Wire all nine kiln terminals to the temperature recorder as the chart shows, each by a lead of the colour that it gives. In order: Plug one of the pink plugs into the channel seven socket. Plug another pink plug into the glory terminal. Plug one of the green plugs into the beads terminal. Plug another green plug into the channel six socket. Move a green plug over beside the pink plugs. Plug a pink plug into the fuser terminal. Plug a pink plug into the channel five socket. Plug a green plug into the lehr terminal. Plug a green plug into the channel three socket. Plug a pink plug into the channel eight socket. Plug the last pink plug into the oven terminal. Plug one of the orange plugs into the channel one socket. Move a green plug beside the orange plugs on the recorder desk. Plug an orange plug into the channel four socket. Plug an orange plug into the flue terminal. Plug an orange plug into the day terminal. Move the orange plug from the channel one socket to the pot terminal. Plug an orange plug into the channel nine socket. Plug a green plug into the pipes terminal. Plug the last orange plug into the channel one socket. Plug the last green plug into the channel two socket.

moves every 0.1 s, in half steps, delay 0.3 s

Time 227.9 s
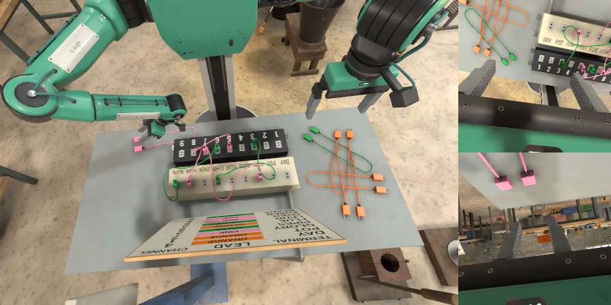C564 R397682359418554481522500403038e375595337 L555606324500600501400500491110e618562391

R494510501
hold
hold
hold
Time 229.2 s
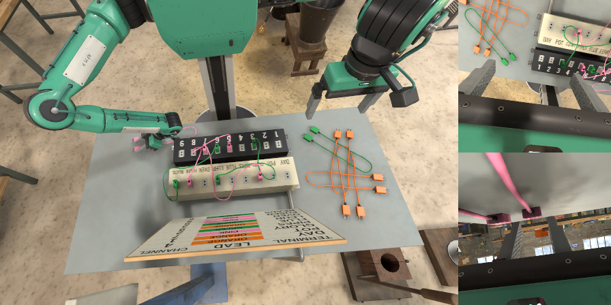C564 R386701357416550480523500403038e375607338 L555606324500600501400500491110e618562391

R498502500
hold
hold
R500500502500500500462
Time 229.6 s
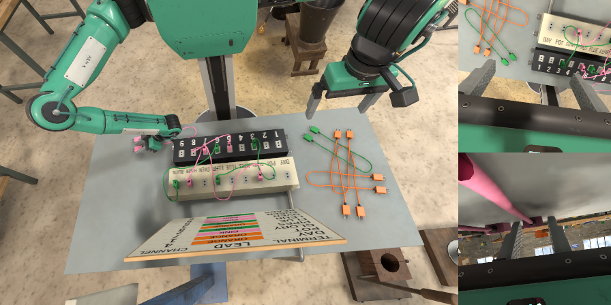C564 R385703357416550479524500403038e373610339 L555606324500600501400500491110e618562391

hold
hold
hold
hold
hold
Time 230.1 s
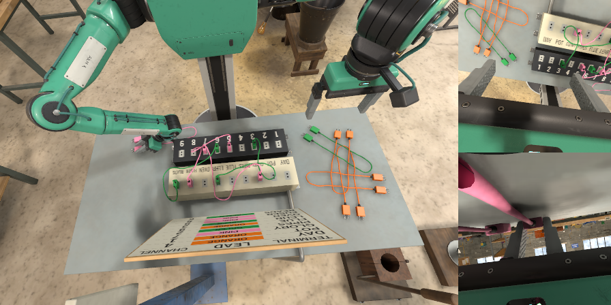C564 R385704357416550480524500403024e373610339 L555606324500600501400500491110e618562391

R500470502500500498500
R502442502501500494500
R512426501504502478500
R522420500507504463500
R536428499510504455500
R550444499510506453500e408458564
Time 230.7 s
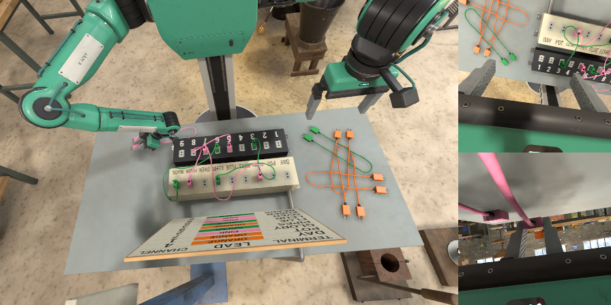C564 R386697357417552480524500403024e370605340 L555606324500600501400500491110e618562391

R561458493510506451500e409500572
R567470490509506449500e430508562
R573480489509504449500
R577486489509504449500
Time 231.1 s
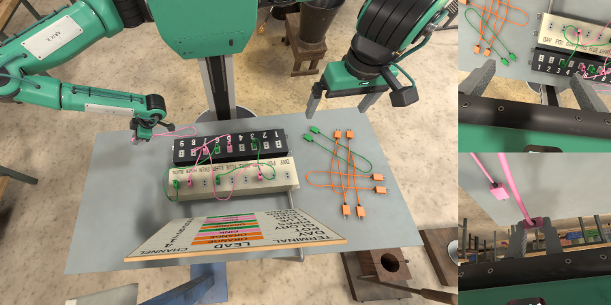C564 R394682357438577487520500402024e352589351 L555605324500600501400500491110e618562391

R579488489507506448500
R579490489507506448500
R579492489507504448500
R583492489507504446500e484512519
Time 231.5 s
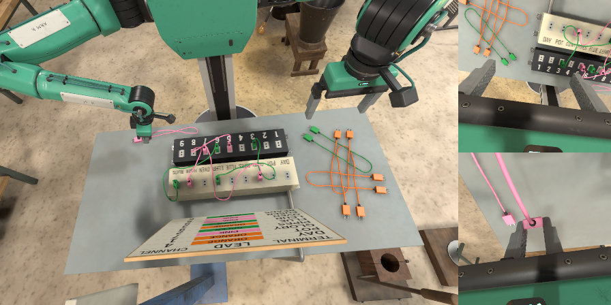C564 R408677354467594494517500401024e340589362 L555606324500600501400500491110e618562391

R587490488507506446500
R592490486505506448500
R592500484504506452500
R586512486504504456500
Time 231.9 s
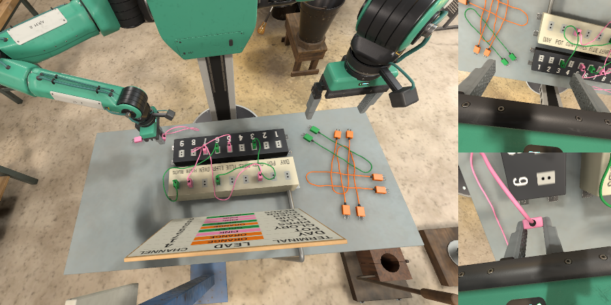C564 R428674351510599501513499401024e335591367 L555606324500600501400500491110e618562391

R559532491503502470500
R528546499501502486500e515530485
R510534503e511514489
R500512502
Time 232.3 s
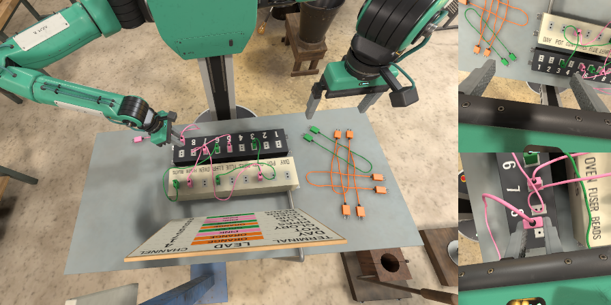C564 R448674348545589503509499400024e336598366 L555606324500600501400500491110e618562391

hold
hold
hold
hold
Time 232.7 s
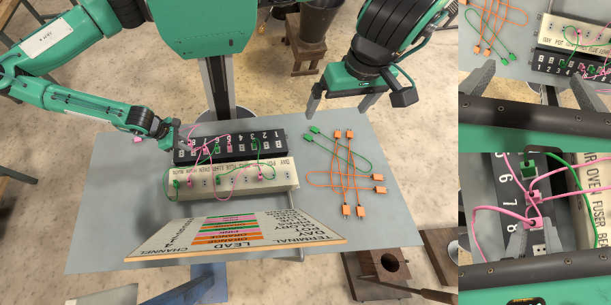C564 R452680347550586503508499400024e338601364 L555605324500600501400500491110e618562391

R502500502
hold
hold
hold
R484504501502500500500
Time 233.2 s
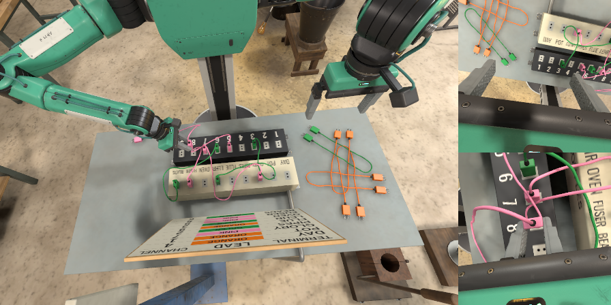C564 R452681347550586503508499400024e338602364 L555606324500600501400500491110e618562391

R472510497
R478524500
R492536501
R500530502
R506516503
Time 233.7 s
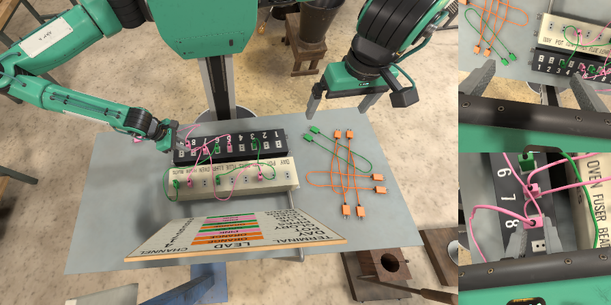C564 R449682347550586504508500400024e336602366 L555606324500600501400500491110e618562391

R518504502
R528500503
R534498505
R534498505
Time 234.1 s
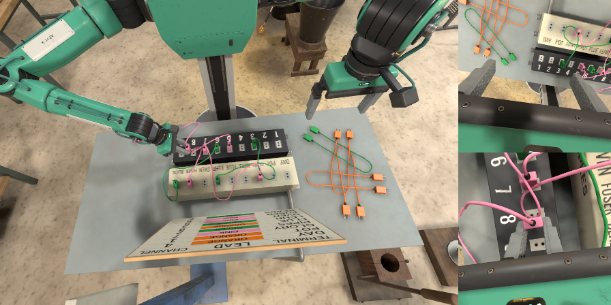C564 R448688347550586504508501400024e337605366 L555606324500600501400500491110e618562391

R516498503
R496496502
R482490502e489488509
R474490502e487484513
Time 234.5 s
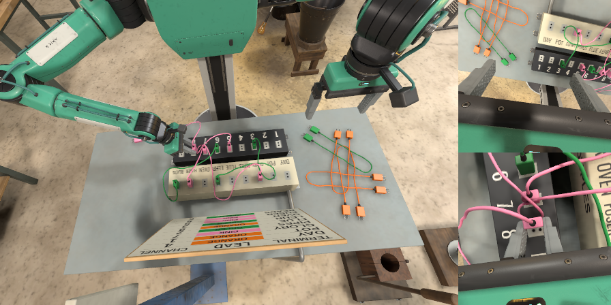C564 R455688347550587504508500400024e342607360 L555606324500600501400500491110e618562391

R482494500
hold
hold
hold
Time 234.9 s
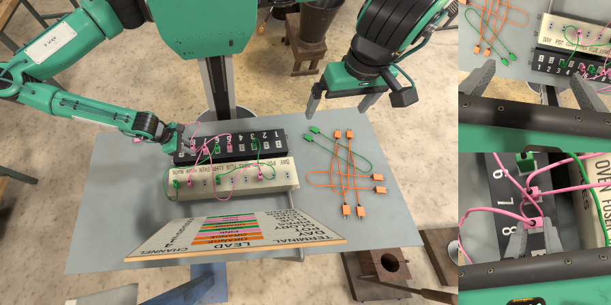C564 R452687347550587504508500400024e340605363 L555606324500600501400500491110e618562391

R504504502
R508508503
R516506503
R524500506
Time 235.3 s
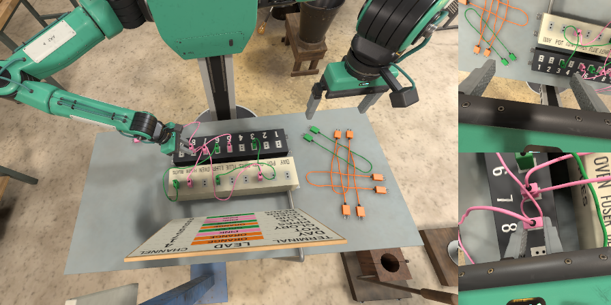C564 R451687347550587504508500400024e339604363 L555606324500600501400500491110e618562391

R528498507
R524498506
R514498505
R502498504
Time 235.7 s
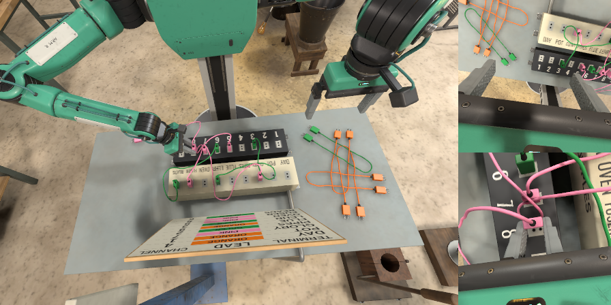C564 R455688347550587504508500400024e342606360 L555606324500600501400500491110e618562391

R484498501
R470498497
R470496495
R476494498
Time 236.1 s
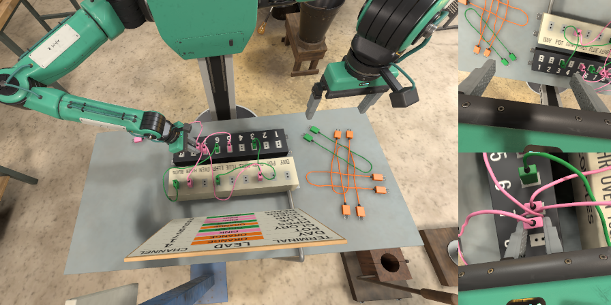C564 R458688348550587504508500400024e344607358 L555606324500600501400500491110e618562391

R486496499
hold
hold
hold
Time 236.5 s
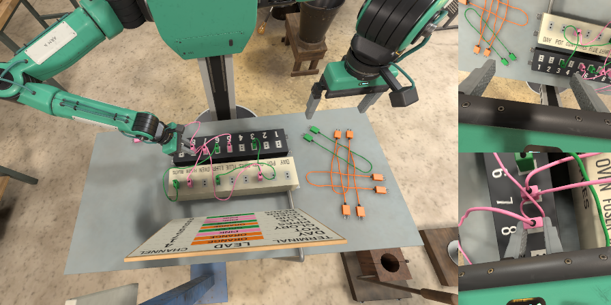C564 R452688347550586504508500400024e340605363 L555605324500600501400500491110e618562391

hold
R500496502500502498500
R500500502
R500504502
R500508502
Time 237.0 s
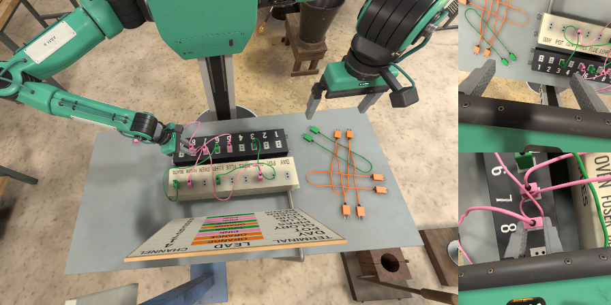C564 R452688347550586504507500400024e339605363 L555606324500600501400500491110e618562391

R500512502
R500518504
R500522502
R500524502
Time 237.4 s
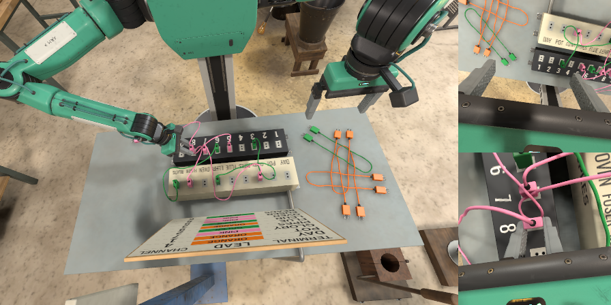C564 R452689347551586504507500400024e339606363 L555606324500600501400500491110e618562391

R500524502
R500520502
R500516502
R500506502e505496492
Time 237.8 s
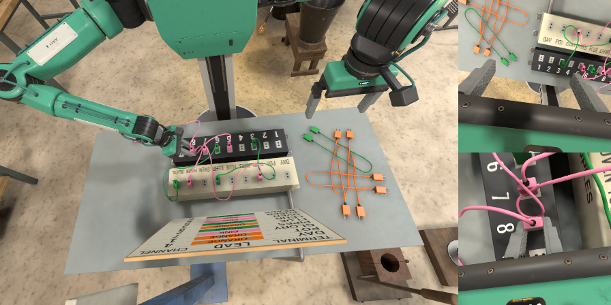C564 R452692347552586504507500400024e340608363 L555605324500600501400500491110e618562391

R500498502
R500496502
hold
hold
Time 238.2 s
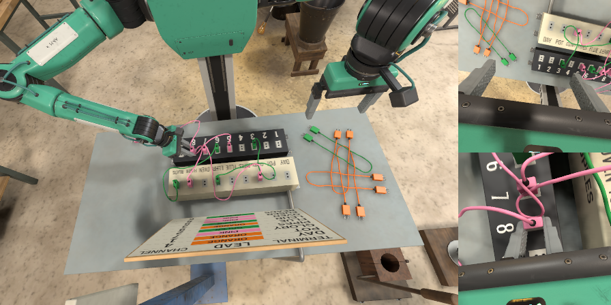C564 R452692347551586504507500400024e340607363 L555606324500600501400500491110e618562391

hold
R500496502498500500514
hold
hold
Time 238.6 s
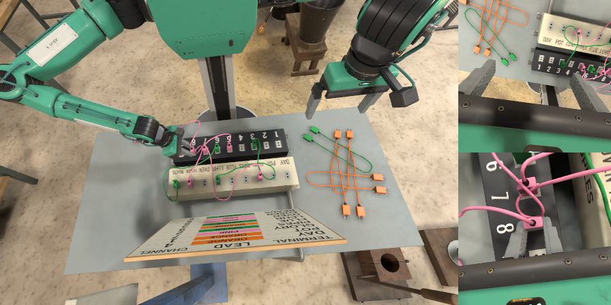C564 R452692347551586504507501400024e340607362 L555605324500600501400500491110e618562391

hold
R498496502
R486474499502500502500
R472452495501498508500
R459442488500496526500
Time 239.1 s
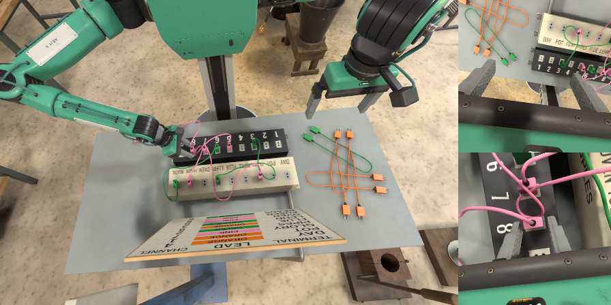C564 R452692347551586503507500400038e340607363 L555605324500600501400500491110e618562391

R452440480496496544500
R448444473495494552500e531436463 Le498502496
R445452469495494554500e544440458
R441458469495496556500e542442460
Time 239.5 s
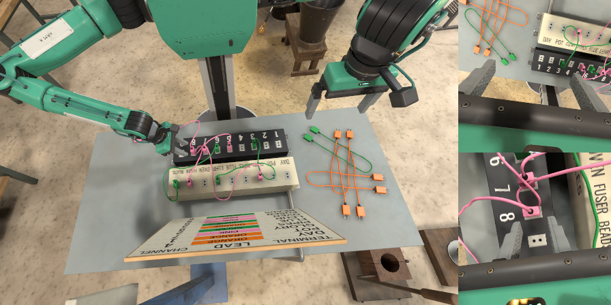C564 R446683345542590504508501400038e338601364 L555605324500600501400500491110e618562391

R436464470493496556500
R430466478493494556500
R423472489493494556500
R421478507491494555500
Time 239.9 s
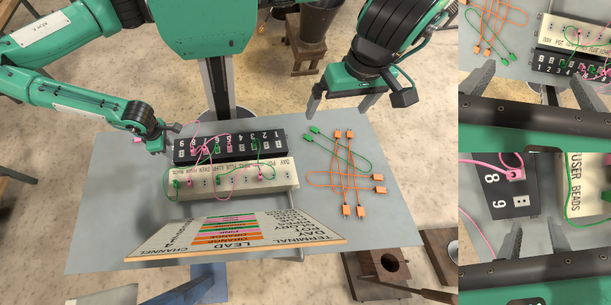C564 R433673338504600501512501401038e345588357 L555606324500600501400500491110e618562391

R419484527491494555500e534474479
R424490545489494555500e536484475
R430498562489494553500e543498470
R442510581491496551500e560518457
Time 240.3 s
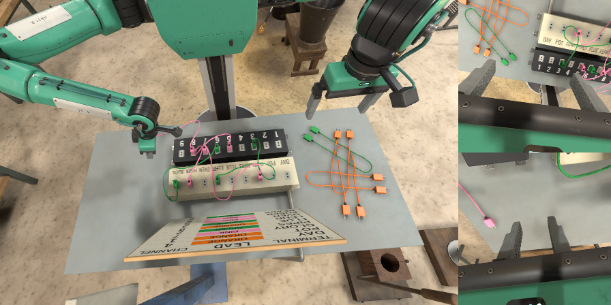C564 R417667336464593495516501401038e352580352 L555606324500600501400500491110e618562391

R453522596490496549500
R465542603490496541500
R473562600495496532500e601586449
R471578576496498522500e586582464
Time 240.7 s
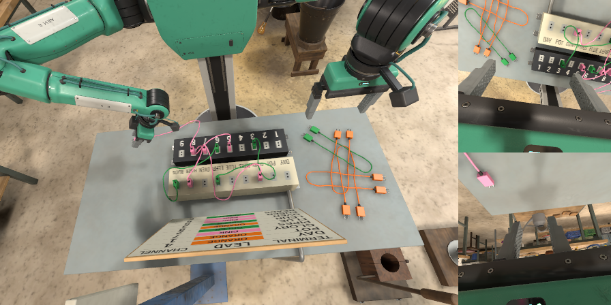C564 R402666349431571486520500402038e361579346 L555605324500600501400500491110e618562391

R470586547497500512500e541580486
R468578525500500504500e501570506
R471560509e476552516
R484532503e479530514
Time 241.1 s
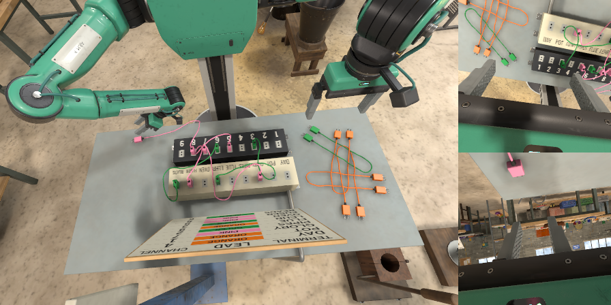C564 R395679368416551480523500403038e379597336 L556606324500600501400500491110e618562391

Re490504503
hold
R500498502
R496502502
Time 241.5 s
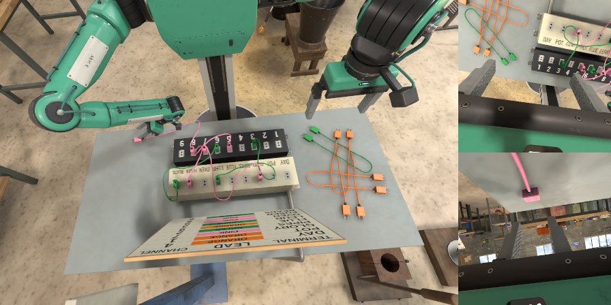C564 R389692371415549480523500403038e377609338 L555606324500600501400500491110e618562391

R486516499e483510509
R476530496e466524519
R474536496e466524519
R478534496e476522516
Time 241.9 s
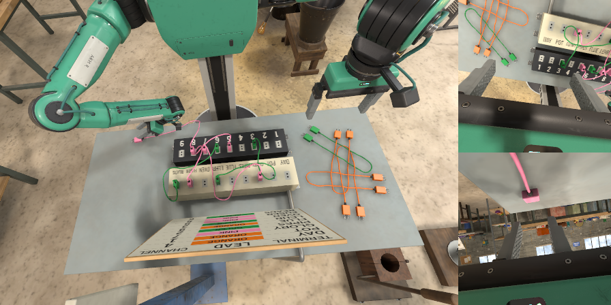C564 R389692371415549480523500403038e377609338 L556606324500600501400500491110e618562391

R484528497e483518513
R488520501e487512509
R494512501e493508505
R496508502
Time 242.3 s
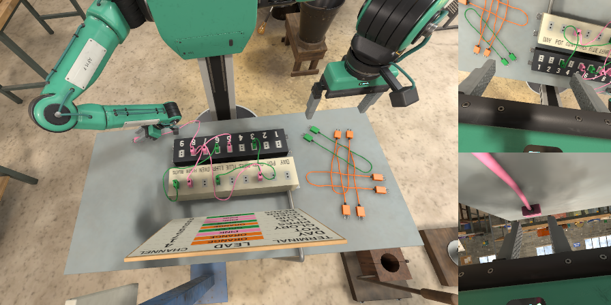C564 R384700369415549480523500403038e371614342 L555605324500600501400500491110e618562391

hold
hold
R500500500500500500462
hold
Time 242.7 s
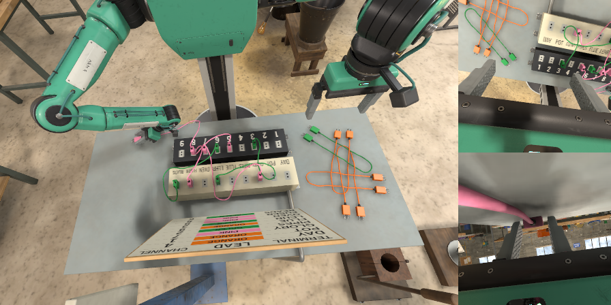C564 R382703369415549480523500403038e369616343 L555606324500600501400500491110e618562391

hold
hold
hold
hold
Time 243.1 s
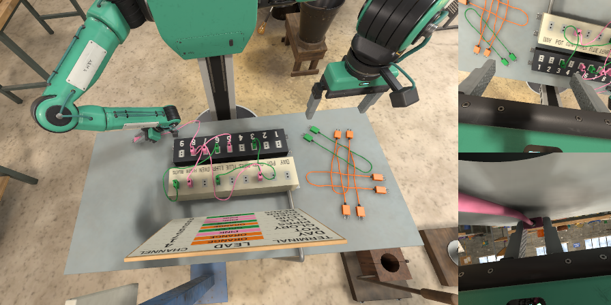C564 R383704369415549480523500403024e369616343 L555606324500600501400500491110e618562391

R505472492500500498500
R516442483501500494500
R538422481503502484500
R560412481506504474500
R574412483507504465500e471414507
R584416485508504459500e475420512 Le498504496
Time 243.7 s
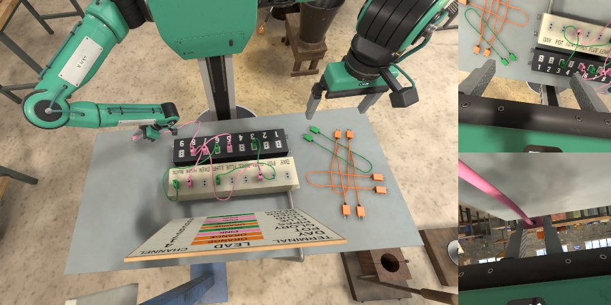C564 R384697367417551480523500403024e367611343 L555606324500600501400500491110e618562391

R590422486508504457500
R594428482510506453500
R595436476510506451500
R597442471508506451500
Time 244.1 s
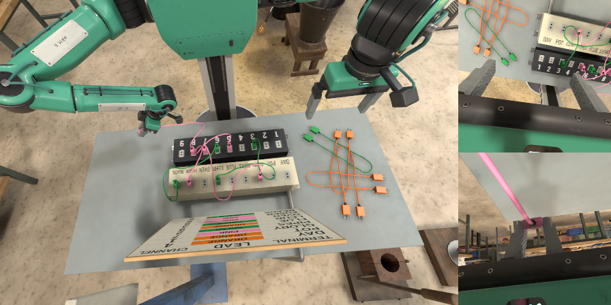C564 R403676362435575487520500402024e361593344 L555606324500600501400500491110e618563391

R600450465506506450500
R600456457507504448500e483488514
R599466445507504448500e483500511
R596476434507506448500e490518505
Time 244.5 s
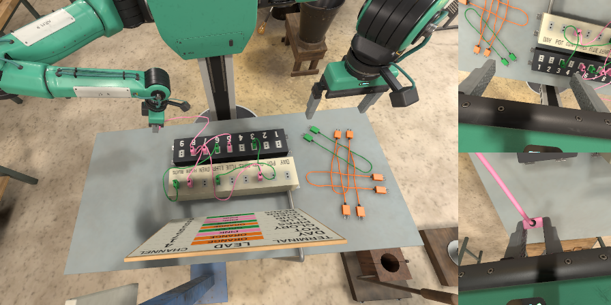C564 R424662357466594495516500401024e355583349 L555605324500600501400500491110e618563391

R589492422507506448500e494532501
R585504409505506450500
R573518400502506452500
R564530397502506454500
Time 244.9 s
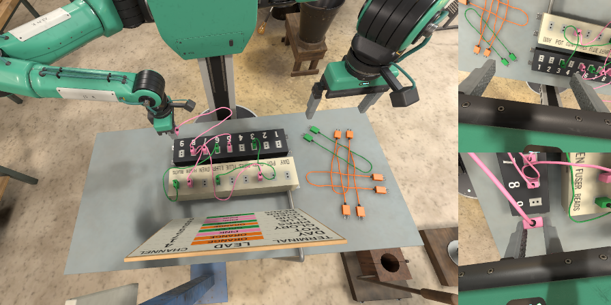C564 R446655344504600501513501401024e353583351 L555605324500600501400500491110e618563391

R549544402502506460500
R536554415501504468500e519558490
R522560440500502480500
R509556467499502492500
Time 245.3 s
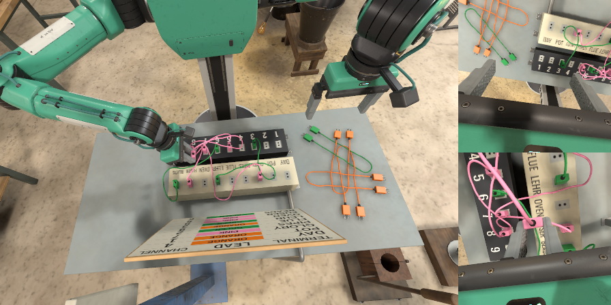C564 R462660322538593504509501400024e353594349 L555606324500600501400500491110e618563391

R503536486
hold
hold
hold
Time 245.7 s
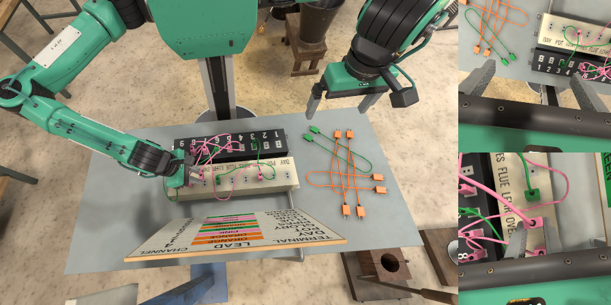C564 R467672310549587504508500400024e356604348 L555606324500600501400500491110e618563391

hold
hold
hold
hold
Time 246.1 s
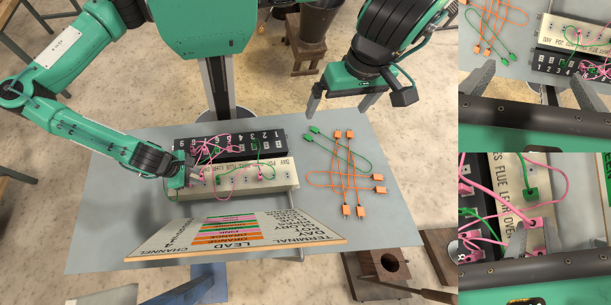C564 R467672310549587503507500400024e357605348 L555606324500600501400500491110e618563391

R500514502502500498500
R500528502
R500524502
R498512502
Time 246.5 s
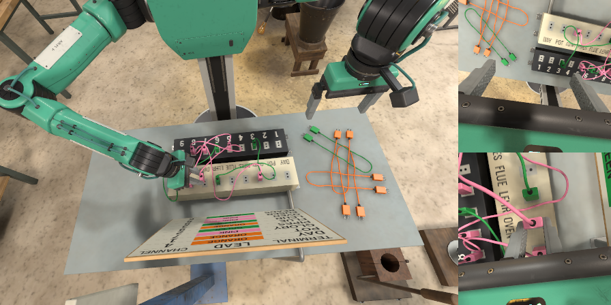C564 R467673310549587504507500400024e357605348 L555606324500600501400500491110e618563391

R498508502
R498508504
R500508504
R500512502
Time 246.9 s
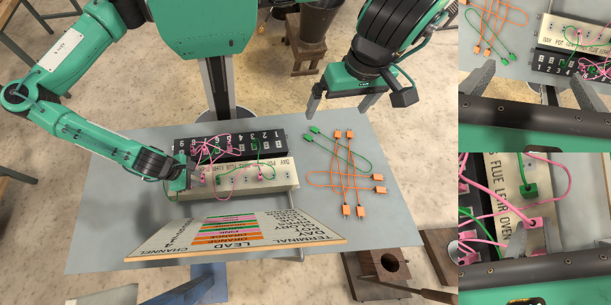C564 R467678310550587504507501400024e357608348 L555606324500600501400500491110e618563391

R500516502
R500522502
R500524502e510508495
R500526504
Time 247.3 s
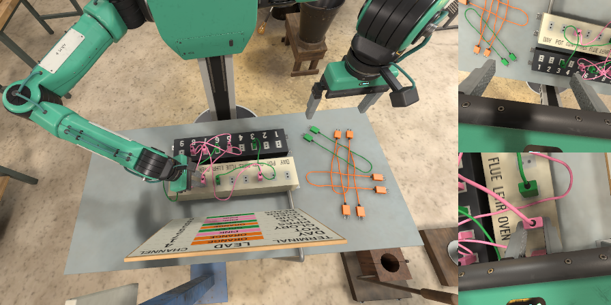C564 R467680310550587504507501400024e358609348 L555605324500600501400500491110e618563391

R500524504
hold
R498508502
R498500502
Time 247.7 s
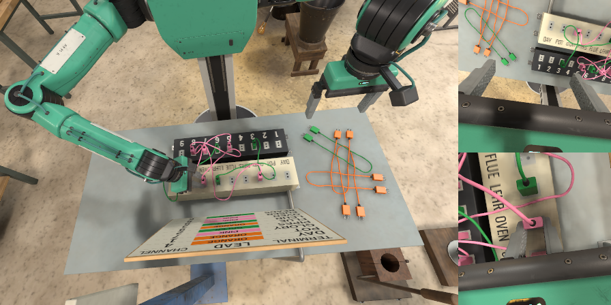C564 R467682310550586504507500400024e358610348 L555605324500600501400500491110e618563391

R500498502
hold
hold
hold
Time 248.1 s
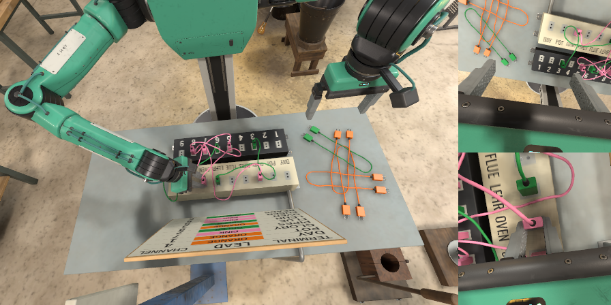C564 R467682310550587504507501400024e358610348 L556606324500600501400500491110e618563391

R500498502500500500514 L500498502500500500460
L500498502500500500460
L498498502500500500460
L498498504500500500460
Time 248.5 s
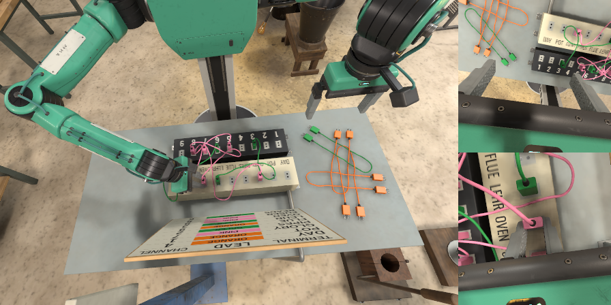C564 R467682310550587504507501400024e358610348 L555605324500600501400500491110e618563391

R498498504 L498498504500500500468
hold
L500500502
R500498502
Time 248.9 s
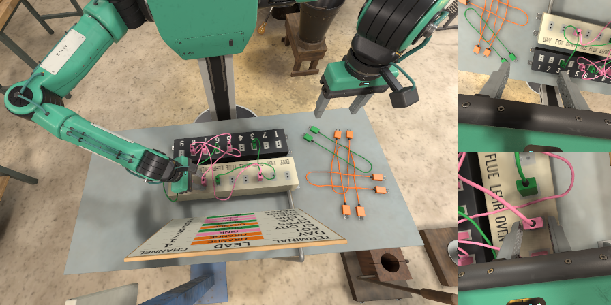C564 R467682310550587504507501400038e358610348 L555605324500600501400500491070e618563391

L500498502
hold
R498494502 L500494502
R488474501 L508482497500502500500
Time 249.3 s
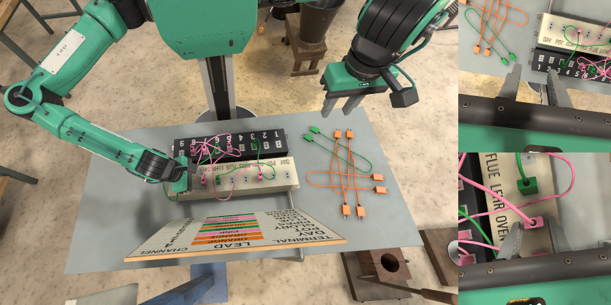C564 R467682310550587504507501400038e358610348 L555606324500600501400500491038e618563391

R474448502500502500500 L519474492502508500500
R458426502500510502500e462458521 L529504489506524499500
R443412505499518506500e451446530 L533540487510540499500
R428410514499522508500e442448543 L533556489514548497500
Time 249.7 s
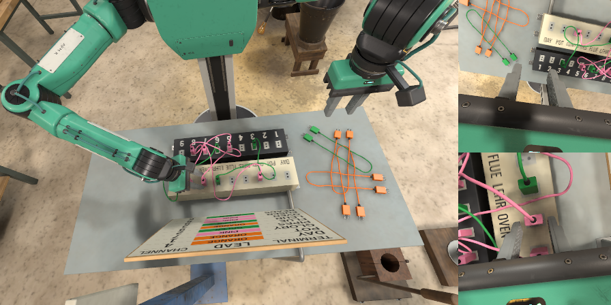C564 R465678310550587504507501400038e357609348 L557603323500600501400500493038e618562391

R416416523501526508500e437452555 L531556491514550495500e492520477
R407428530503532510500e436458565 L525550492512550495500e490514477
R400436535503534510500e437466573 L523544492512550495500e488516475
R396442539503534510500 L523544494513550491500e488514477
